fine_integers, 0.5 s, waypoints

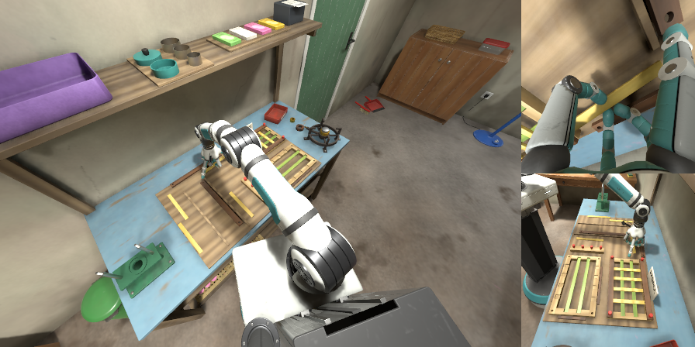R 724 246 44, 0 0 -100, 87 49 0, 17, tips 0 -16 132, 104 -34 136, 9 14 132, -9 13 132, -104 -34 136. Base. Camera 14 170 880, 56 -16 -82, -27 -96 0
72382,24604,4376,15926,27053,13,1677,0,-1647,13220,10442,-3399,13611,943,1416,13197,-879,1298,13209,-10439,-3389,13636,0,0,0

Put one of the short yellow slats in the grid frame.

70295,11967,8214,10076,29717,-4,1374,0,-1498,13144,10196,-3284,13792,905,1309,13142,-869,1186,13202,-10178,-3368,13781,-6,3,0
